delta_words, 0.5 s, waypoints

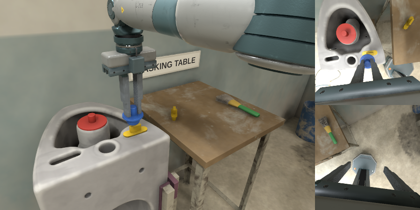R 762 154 744, 0 100 0, 100 0 3, 128. L -63 287 506, 1 100 1, 83 -1 56, 22. Base. Camera 476, 1 47 88, 100 -2 0

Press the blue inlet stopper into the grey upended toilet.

R right 0 tipaway 0 L left 66 down 29 near 57 tipnear 1 tipleft 1 close 22 B500500500
